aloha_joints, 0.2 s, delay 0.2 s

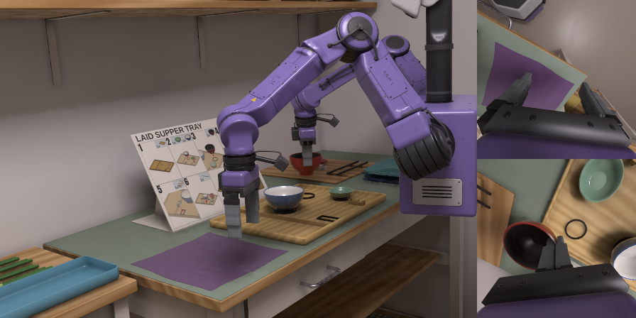R joints 149 40 33 115 -39 -85 52, 462 -248 914, 6 -17 -98, -35 92 -18, 6. L joints 154 -11 -38 112 48 -66 -32, 418 422 923, 0 0 -100, 0 100 0, 94. Torso joints 632. Base. Camera -33 1514 1304, 38 -91 -20, -93 -37 -7
[2.685, -0.199, -0.671, 1.961, 0.833, -1.154, -0.559, 1.00, 2.606, 0.693, 0.580, 2.007, -0.677, -1.485, 0.915, 0.07, 0.632, 0.000, 0.000, 0.000]

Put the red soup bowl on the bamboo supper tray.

[2.686, -0.200, -0.671, 1.962, 0.834, -1.155, -0.558, 1.00, 2.541, 0.490, 0.705, 2.012, -0.607, -1.399, 1.050, 0.00, 0.631, 0.000, 0.000, 0.000]
